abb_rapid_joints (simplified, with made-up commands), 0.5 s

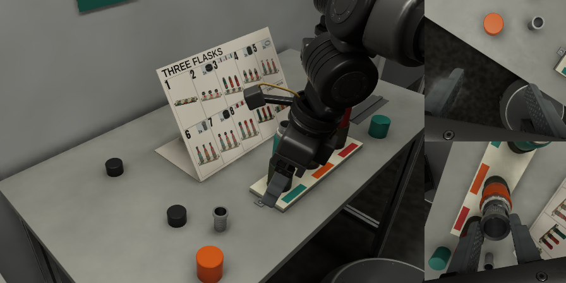R joints 115 2 -104 121 -65 15 -69, 377 -18 231, 0 1 -100, 99 13 0, 33. L joints 131 62 -121 132 -73 5 -35, 441 376 272, 26 -6 -96, -21 -98 0, 74. Torso joints 759. Base. Camera 434 860 687, 18 -79 -58, -97 -23 0
T_ROB_R: MoveAbsJ [114.8,1.9,-104.0,120.8,-65.5,14.6,-68.6], v10, fine, tool0;
T_ROB_R: g_MoveTo 33.2;
T_ROB_L: MoveAbsJ [131.5,62.2,-121.3,131.6,-73.3,5.4,-34.9], v10, fine, tool0;
T_ROB_L: g_MoveTo 73.7;
Set_torso [759.4];
Set_base [0.0,0.0,0.0];

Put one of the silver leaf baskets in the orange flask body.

T_ROB_R: MoveAbsJ [112.0,1.2,-105.7,120.7,-65.1,11.2,-68.8], v50, fine, tool0;
T_ROB_R: g_MoveTo 28.4;
T_ROB_L: MoveAbsJ [131.4,62.1,-121.4,131.5,-73.3,5.4,-35.0], v10, fine, tool0;
Set_base [0.2,0.0,0.0];
